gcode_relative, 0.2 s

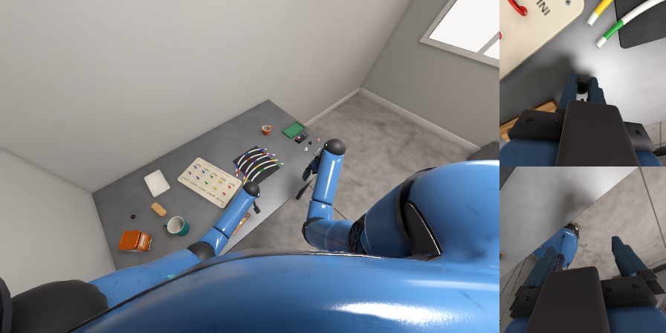R 430 -415 178, 1 2 -100, 1 -100 -2, 94. L 448 -81 29, 26 0 -97, 2 -100 0, 21. Base. Camera 99 -15 907, 52 -11 -84, -21 -98 0

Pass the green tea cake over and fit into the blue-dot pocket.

T1 G91 G1 X-0.5 Y14.8 Z-2.1 A3.4 B-3.5 C0.8 S54.0
T2 G91 G1 X-0.3 Y0.3 Z23.7 A-1.9 B0.9 C0.0 S15.4
